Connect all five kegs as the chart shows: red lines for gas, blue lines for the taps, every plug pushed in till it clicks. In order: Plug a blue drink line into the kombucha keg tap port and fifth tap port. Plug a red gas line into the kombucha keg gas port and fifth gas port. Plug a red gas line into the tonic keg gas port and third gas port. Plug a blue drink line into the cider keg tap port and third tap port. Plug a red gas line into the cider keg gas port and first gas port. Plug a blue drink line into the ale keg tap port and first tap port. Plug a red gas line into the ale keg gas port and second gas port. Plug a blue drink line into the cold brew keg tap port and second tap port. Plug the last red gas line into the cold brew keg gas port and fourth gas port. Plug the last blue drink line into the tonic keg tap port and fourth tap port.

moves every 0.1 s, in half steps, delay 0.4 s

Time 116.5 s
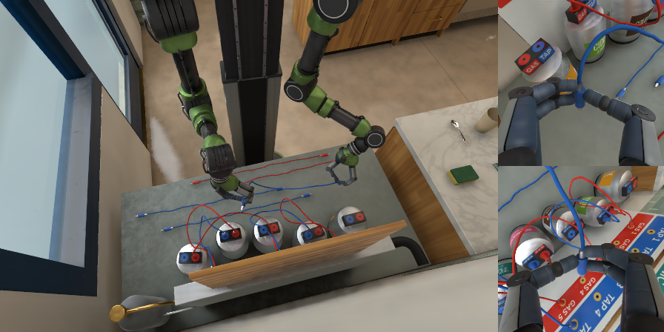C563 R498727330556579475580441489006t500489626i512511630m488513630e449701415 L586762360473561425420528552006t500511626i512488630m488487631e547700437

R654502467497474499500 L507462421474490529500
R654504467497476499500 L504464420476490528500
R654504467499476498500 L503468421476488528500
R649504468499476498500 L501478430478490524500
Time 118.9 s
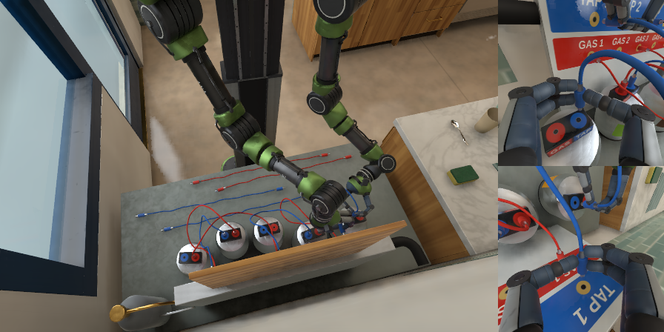C563 R571731310563578498576439523006t500489626i512511630m488513630e488683376 L591749325472516405405507529006t500511625i512488630m488487631e565701424

hold
hold
hold
hold
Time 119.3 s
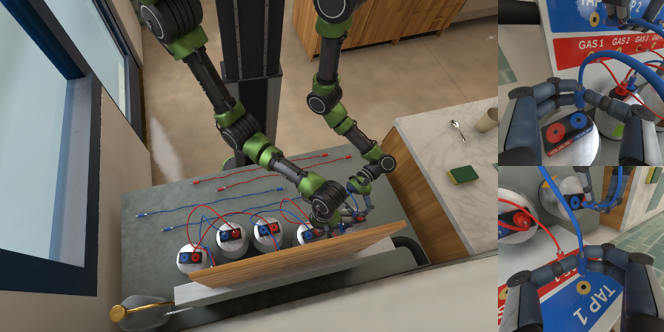C563 R571731310563578498576439523006t500489626i512511630m488513630e488683376 L591749325472516405405507529006t500511625i512488630m488487631e565701424

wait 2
R501496490498498501500 L501512502
R502494477 L501524502501500497500
R505494468 L501534502
R504498466499500498500 L500536500
R504496471 L500530500
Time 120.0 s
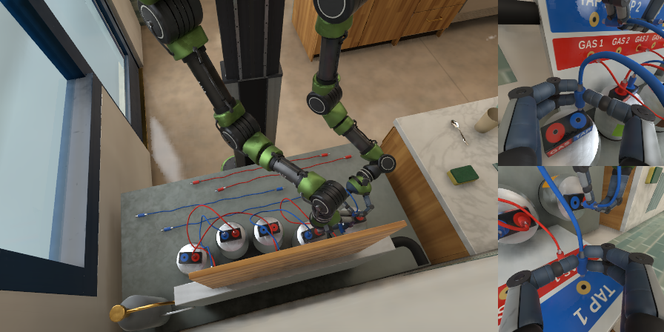C563 R571731310563578498576439523006t500489626i512511630m488513630e488683376 L591750325472516405405507529006t500511625i512488630m488487631e565701424

R502498477 L498524501
R499496488
hold
hold
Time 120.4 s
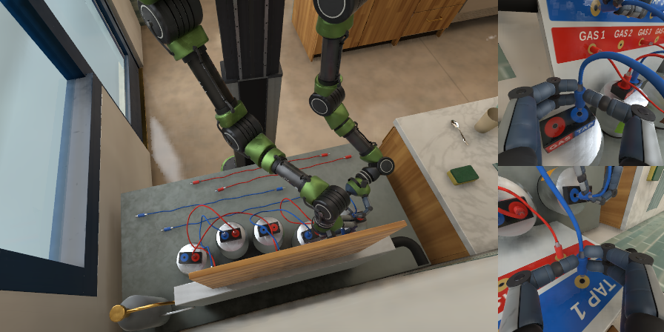C563 R573731304563578498576439524006t500489626i512511630m488513630e491679371 L591756324472516405405508529006t500511625i512488630m488487631e569700421

L498500501
hold
hold
R499498496 L497506502
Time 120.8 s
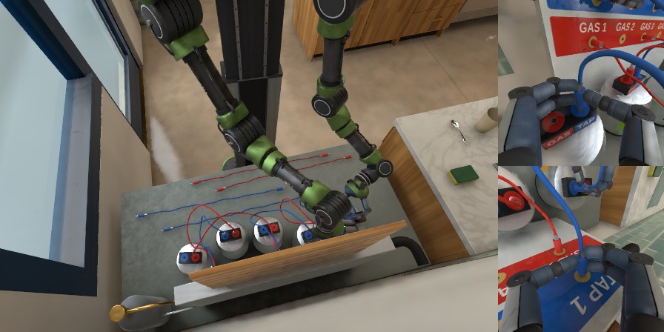C563 R573730302563578498576439524006t500489626i512511630m488513630e491678370 L591758325472516405405508529006t500510625i512488630m488487631e569700420

R501498490 L497510502
R501498487 L498514501
R502498484 L498516501
R502500484 L497514499
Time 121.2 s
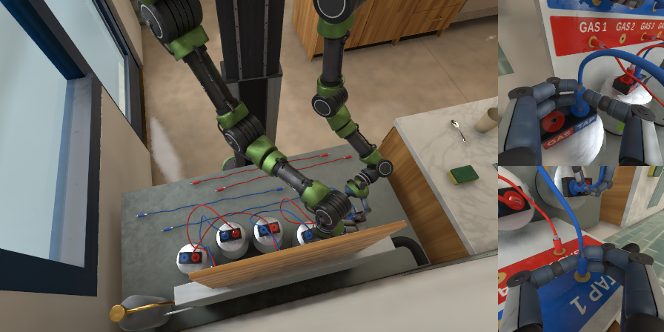C563 R573731302563578498576439524006t500489626i512511630m488513630e492678370 L591758325472516405405508529006t500510625i512488630m488487631e570700420

R502500484 L496514501
R502498484 L496516501
R503498483 L496518501
hold
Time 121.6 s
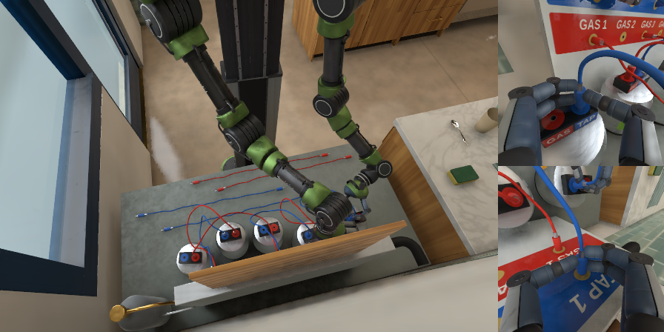C563 R573731300563578498576439524006t500489626i512511630m488513630e492677369 L591760325472516405405508529006t500510625i512488630m488487631e571699419

hold
hold
hold
hold
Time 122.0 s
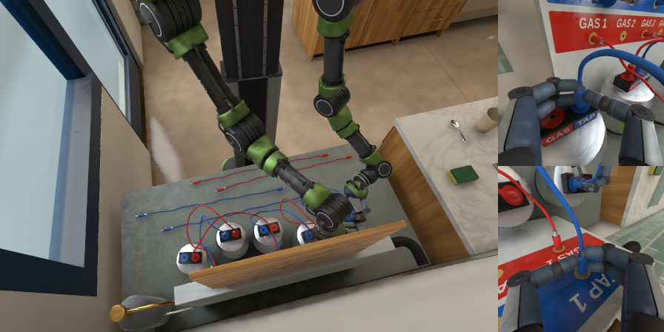C563 R573731300563578498576439524006t500489626i512511630m488513630e493676368 L591761325472516405405509529006t500510625i512488630m488486631e572699418

hold
hold
hold
hold
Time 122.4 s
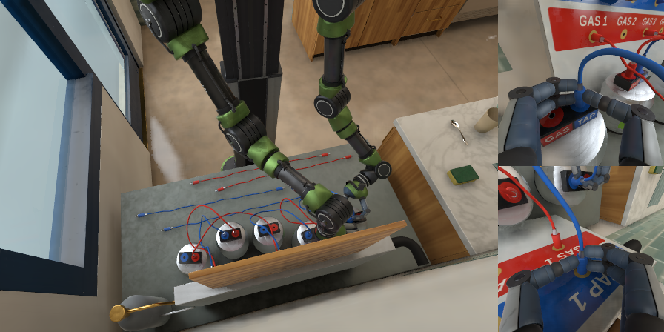C563 R574731299563578498576439524006t500489626i512511630m488513630e493675367 L591761325472516405405509529006t500510625i512488631m488487631e572699418

hold
R498498494t500513492i500488493m500487493 L498504501t500489494
R498498497t500506496i500494496m500493496 L498502501t500495498i500506495m500508494
Rt500496501i500504499m500502499 L498500501t500506503i500497499m500498498
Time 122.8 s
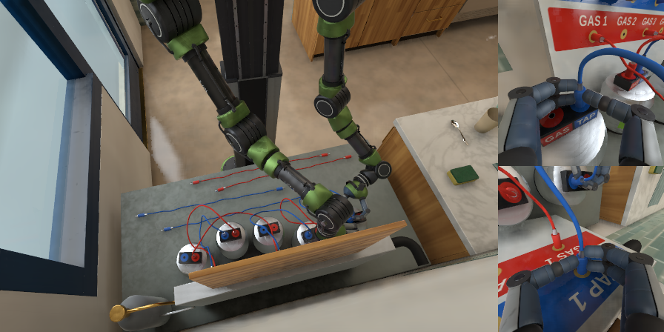C563 R574731299563578498576439524006t500489626i512511630m488513630e493675367 L591761325472516405405509529006t500510625i512488631m488487631e572699418

R493496500t500490503i500509500m500507500 L499500506t500511504i500492500m500493499
R468474507500502500500t500489504i500509501m500508501 L506494530t500512504i500491500m500492500
R435454522500506500500t500491503i500508502m500506501 L513482559t500509503i500492501
R402454548502514499500t500497501i500503501 L519460586499498498500t500503501i500497500m500497500
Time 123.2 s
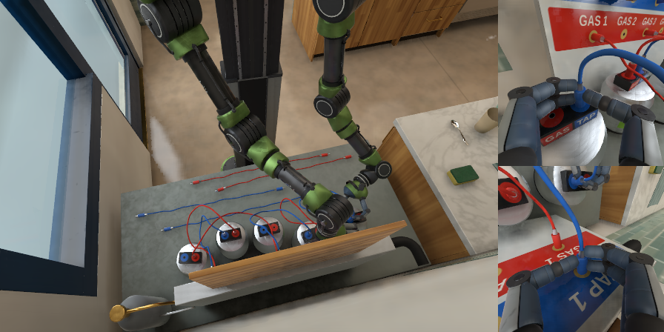C563 R574731299563578497576439524008t500488626i512513630m488514630e493676368 L591761325472516405405508529008t500511626i512487630m488486631e571700419

R381472574502522499500 L521446597501498494500
R372492593502528499500m500499500 L521450597509498482500
R371500595502532499500 L522466591517498472500m500501500
R375506593503532498500 L522482584523498463500
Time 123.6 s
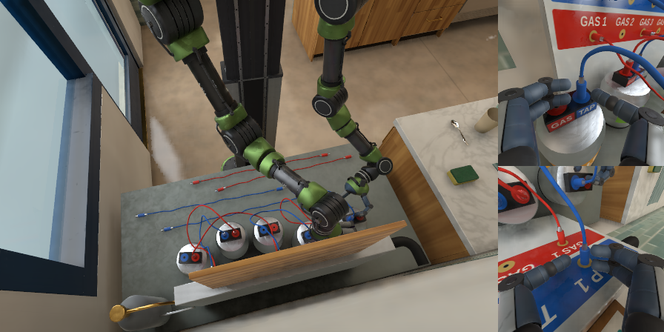C563 R565725301563578495577439521027t500477630i512522631m488521631e486683373 L594759332473517405405508529028t500523630i512478631m488479631e567700424

R376510592503532498500 L522492579526498459500
R377514594503532501500 L518500577529498457500
R376516595503532501500m500501500 L515506577529500457500
R375518598504532502500 L514514579530502458500
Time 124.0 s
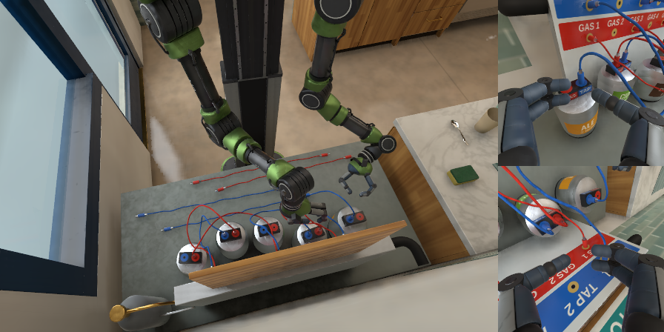C563 R543724317562577484578438507026t500478630i512522631m488521631e469696390 L598752349477528407406519529027t500523630i512478630m488479630e555701431

R377522596504534502500 L514524579531506460500
R381528596505536504500 L516536578534510461500
R385536594507536507500 L517544575536512464500
R388546591510536508500 L518552574537514466500
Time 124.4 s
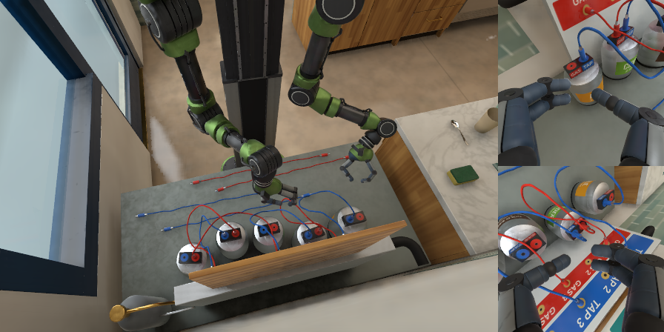C563 R521726333558577473578438490027t500478630i512522631m488521631e452701410 L601754363487549414414537534027t500523630i512478630m488479630e545700435

R392556586511538509500 L519558576537518468500
R398572582512540511500 L521562575538520470500
R406586575513540513500 L519564576538520470500
R413602565516542516500 L520566573541520471500
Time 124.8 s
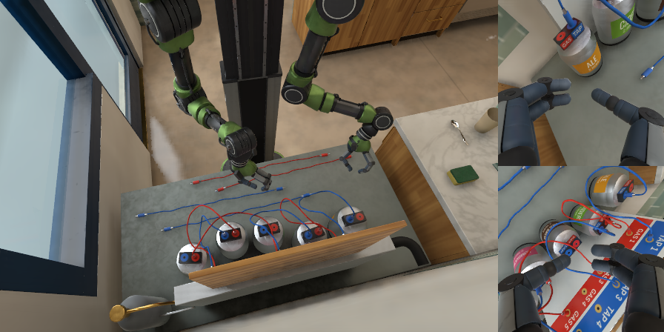C563 R500733349548580464576442471027t500478630i512522631m488521631e437699431 L604761377495567426426547548027t500523630i512478630m488479630e540699436

R422614557517542518500 L518568574541522471500
R430624547517542518500 L520568573539522472500
R437628542517540518500 L520570573539522472500
R441632537518540519500 L522570572539522472500
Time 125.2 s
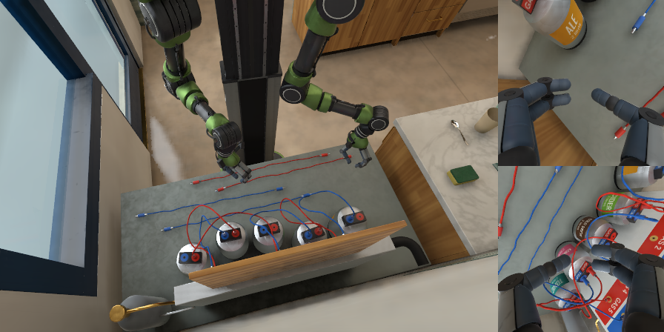C563 R482747363533586461569450448027t500478630i512522631m488521631e427693446 L608773391500582443441546566027t500523630i512478630m488479630e539699436

R446632534518540519500 L520570573540522473500
R448632530518540519500 L519566569538522475500
R451626528515538519500 L518560563535520477500
R461606524513532516500 L514548550527518479500
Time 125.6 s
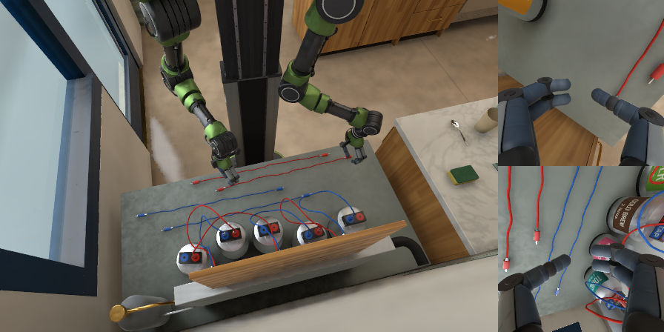C563 R470770371513592464558464427027t500478630i512522631m488521631e427692448 L612785404509593463458537583027t500523630i512478630m488479630e538698437

R469580518511524512500 L511536538521514484500
R482546512507514507500 L506522523513508491500
R492520506
hold
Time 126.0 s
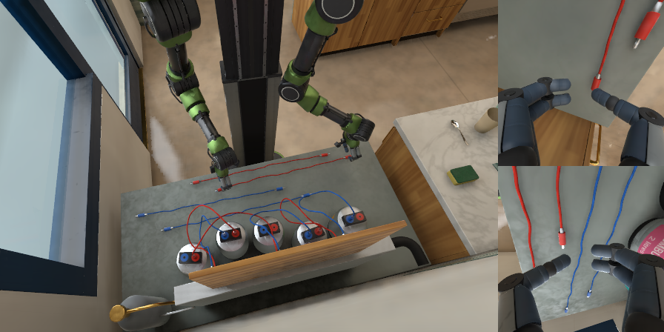C563 R461793376495596472543477412027t500478630i512522631m488521631e433696442 L615796416518596481473523593027t500523630i512478630m488479630e538699438

hold
hold
hold
R502500499
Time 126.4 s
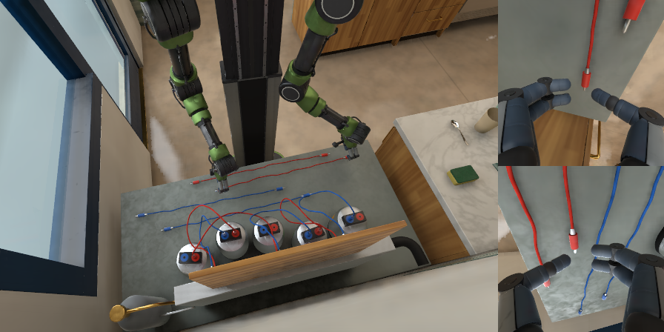C563 R458799377490597476538481409027t500478630i512522631m488521631e436697439 L616799419521597486477519596027t500523630i512478630m488479630e539699438

L503500501
hold
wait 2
R502522503509504503500 L503522501510500501500
R504542507516506506500 L504542502518500502500
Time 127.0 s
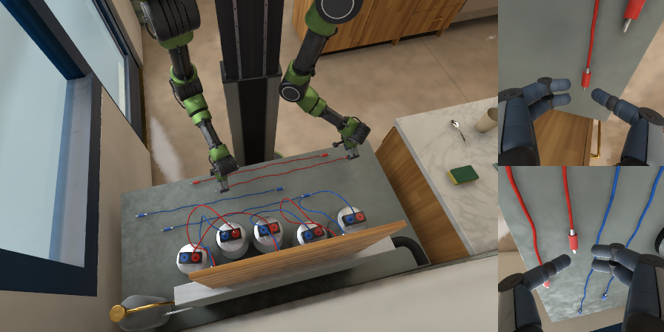C563 R458799377490597476538481409027t500478630i512522631m488521631e436697439 L616799419521597486477519596027t500523630i512478630m488479630e539699438

R506556506517506508500 L506556501519500504500
R506556506514504507500 L504554499516500502500
R504548502509502503500 L503546501508500502500
R501536502 L501536502
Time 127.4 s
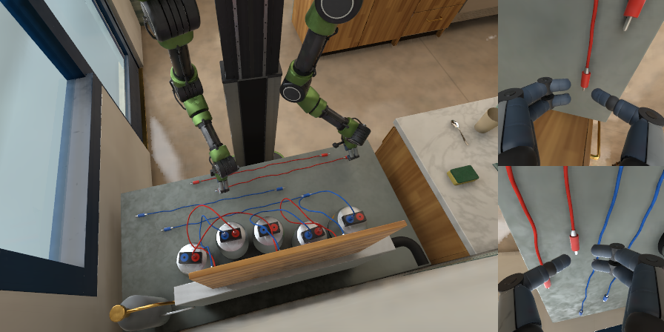C563 R459802378488597480536486408027t500478630i512522631m488521631e438698436 L616803419521597491477514596027t500523630i512478630m488479630e543699437

R499520503 L499520503
hold
R499504503
L497504499
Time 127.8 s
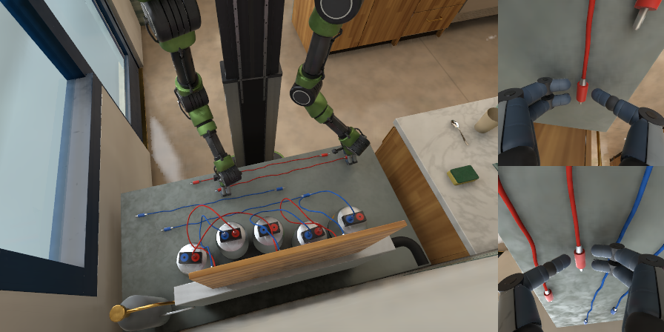C563 R460811378485598487535493407027t500478630i512522631m488521631e442700427 L617811419520598498477507597027t500523630i512478630m488479630e551701434

hold
Rt500503501i500495500m500496500 Lt500497501i500504500m500504500
Rt500504501m500495500 Lt500496501i500505500m500505500
Ri500495500m500495500 Lt500496501i500505500m500505500
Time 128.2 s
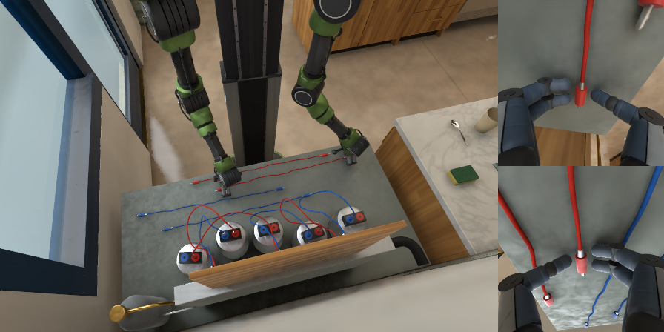C563 R459812379485598487535493407025t500479629i512522631m488521631e443700426 L617812419520598498477507597026t500521629i512478630m488479630e552701433

Rt500504501i500495500m500495500 Lt500496501i500505500m500505500
Rt500504501i500495500m500495500 Lt500496501i500505500m500505500
Rt500504501i500495500m500495500 Lt500496501i500505500m500505500
Rt500499501i500495500m500499500 Lt500501501i500505500m500499500
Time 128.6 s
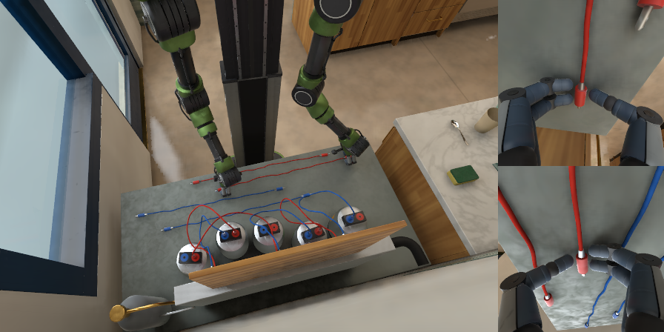C563 R459812379485598487535493407017t500483629i512517631m488517631e443700426 L617812420520598498477507597018t500518629i512483630m488484630e552701433

Ri500497499m500500499 Lt500500501i500500499m500501499
Rt500506497i500495497m500494497 Lt500494496i500504497m500506497
Rt500513492i500492494m500489494 Lt500487491i500509494m500511494
Rt500518488i500488492m500485492 Lt500483488i500513493m500514492
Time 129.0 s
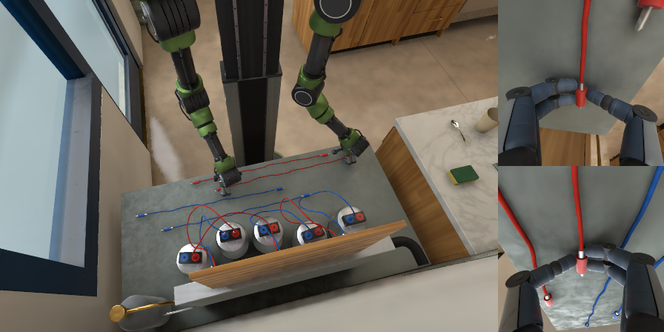C563 R459812379485598487535493407010t500486629i512512631m488514631e443700426 L617812419520598498477507597011t500515629i512487631m488487631e551701434

Rt500516489 Lt500485490i500512494m500513493
Ri500488493 Lt500489494i500509495m500510495
Lt500492496i500508496m500509496
hold
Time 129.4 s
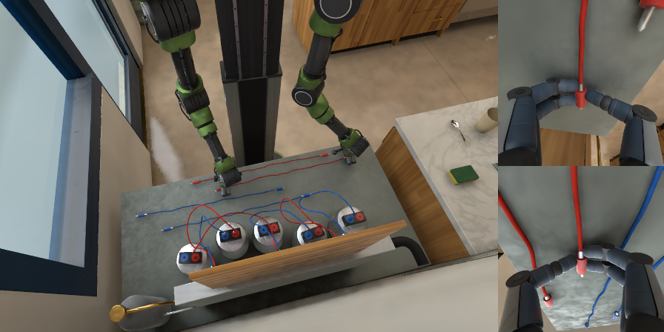C563 R460812378485598487535493407007t500488628i512511630m488513630e443700426 L617813419520598498477507597007t500512626i512488630m488488630e552701433

Lt500491496m500510495
hold
hold
Lt500489494i500510495m500511494
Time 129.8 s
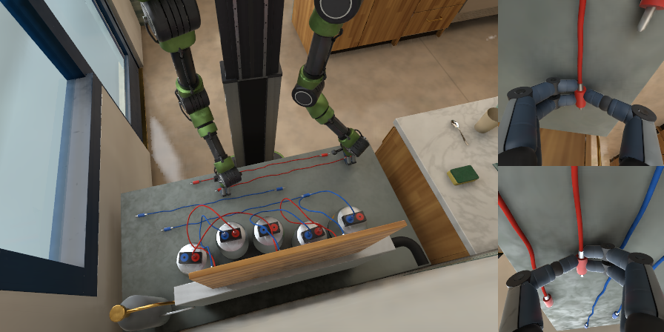C563 R460812378485598487535493407007t500488627i512511630m488513630e443700426 L617812419520598497477507597007t500512627i512488630m488487630e551701433

Lt500487492i500511494m500513493
Lt500486491i500513493m500514492
hold
hold
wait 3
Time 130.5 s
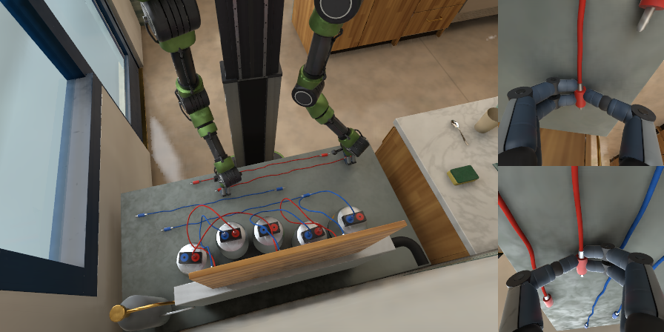C563 R460812378485598487535493407007t500488627i512511630m488513630e443700426 L617812419520598497477507597007t500511626i512488630m488487630e551701433

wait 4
R507460500493496497500 L495470496494498499500
R519418499488490496500 L490438485488496501500
R531380496481478493500 L491418461477492508500
R540366492477466491500 L493416435468486517500
R548360485476456489500 L497418416462482523500
R553358482474452491500 L498420407460480527500
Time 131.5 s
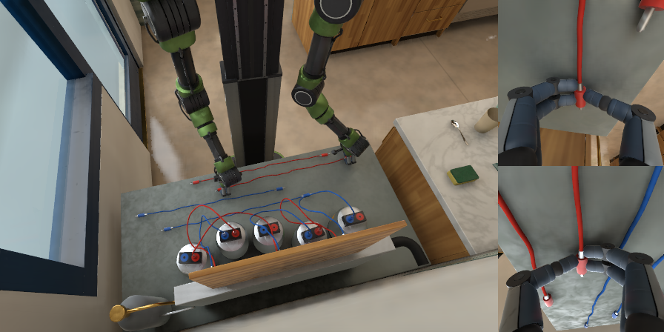C563 R460809378486598485536491407007t500488627i512511630m488513630e439699431 L616810419520598496477509597007t500511626i512488630m488487630e548700435

R555360478474452491500 L499422405458480528500
R555360475474452491500 L499422405458480528500
R558362471476452492500 L497422406458480528500
R560366467474452493500 L497422406459482529500
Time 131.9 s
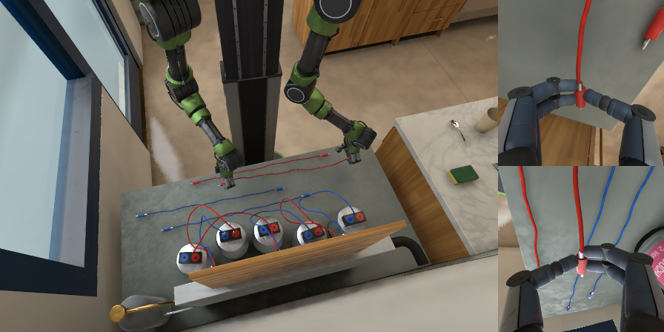C563 R468785376496595470554477419007t500488627i512511630m488513630e427695440 L615795407512597479467524591007t500511626i512488630m488487630e545700437

R565372457475452495500 L497422406459482529500
R570378446478450496500 L496422407459482529500
R578392429480450499500 L496424407458482530500
R584408417484450501500 L493426406459482532500
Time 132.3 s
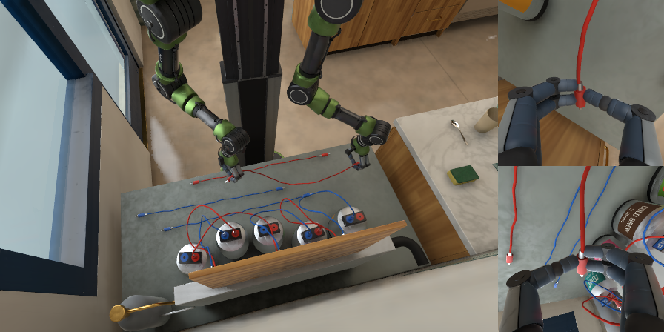C563 R478761371512590457573463442006t500489627i512511630m488513631e419693439 L614781389500590457451538578007t500511626i512488630m488487630e548700435

R594432406489452505500 L491430407460482534500
R599454400496454508500 L488432407461484535500
R604478397501458512500 L487438408462486537500
R608498395506460513500 L485442409463488539500
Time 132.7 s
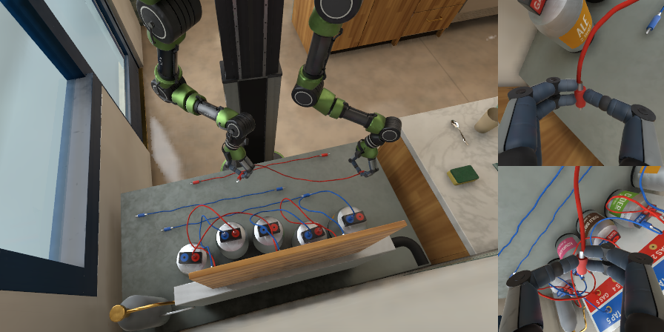C563 R491740361528583452585456472006t500489626i512511630m488513631e425696433 L613767372492576436436545562007t500511626i512488630m488487630e553701432

R609516396510464515500 L480448412467490541500
R606528396514466517500 L477454415468492543500
R602540396517468518500 L472464415469494544500
R595548398517468515500 L471474416469494544500
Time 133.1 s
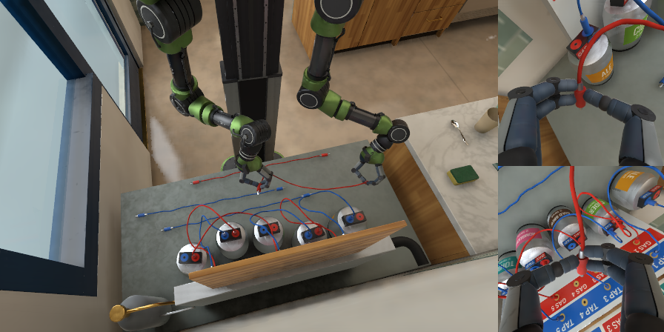C563 R510733343536584460592460498006t500489626i512511630m488513631e446701417 L611755355484557419421542545007t500511626i512488630m488487630e558701430

R588556401516470513500 L470486422471494543500
R578558405515472512500 L471498431475496538500
R557550416513480508500 L478516452482496527500
R536538431508488504500 L485532474489498517500
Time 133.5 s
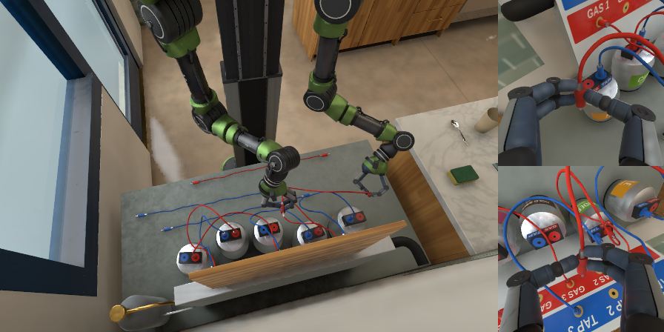C563 R529739324533591476594469514006t500489626i512511630m488513631e468697397 L606747339476536410410527534007t500511626i512488630m488487630e565701426

R514520460 L492528491t500488493i500512493m500513493
R503508483 Lt500491496i500509495m500510495
hold
Lt500491495
